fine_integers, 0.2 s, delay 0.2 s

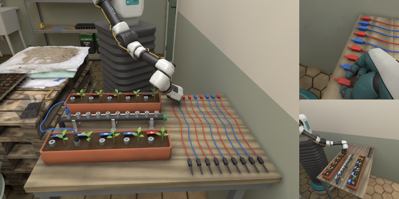R 468 -3 16, -52 24 -82, 53 84 -9, 9, tips 15 29 124, 15 63 125, 6 44 75, -10 40 66, -22 39 60. Base. Camera 1155 -651 586, -69 49 -53, 58 82 1
46796,-335,1552,-7411,-24260,-1084,889,1528,2939,12421,1527,6282,12520,646,4373,7473,-1015,4020,6592,-2168,3879,5959,0,0,0

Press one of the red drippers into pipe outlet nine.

46694,-351,1379,-7413,-24256,-1067,265,1528,3339,12421,1635,5845,12513,637,4327,7554,-1019,4025,6586,-2142,3876,5970,0,1,0
